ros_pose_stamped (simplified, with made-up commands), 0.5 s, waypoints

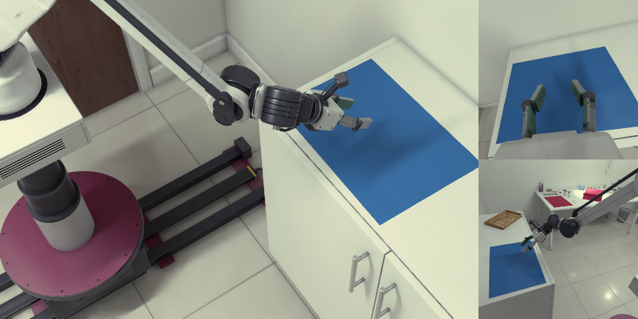R 670 -576 935, 80 -3 -60, -4 -100 0, 55. Camera -4 -1315 2102, 26 54 -80, 85 -53 -8
pose: {position: {x: 0.6705, y: -0.5765, z: 0.9348}, orientation: {x: 0.895, y: -0.018, z: 0.445, w: 0.008}}
gripper: {position: 0.0551}

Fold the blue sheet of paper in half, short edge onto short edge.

pose: {position: {x: 0.7013, y: -0.5844, z: 0.9160}, orientation: {x: 0.884, y: -0.013, z: 0.468, w: 0.008}}
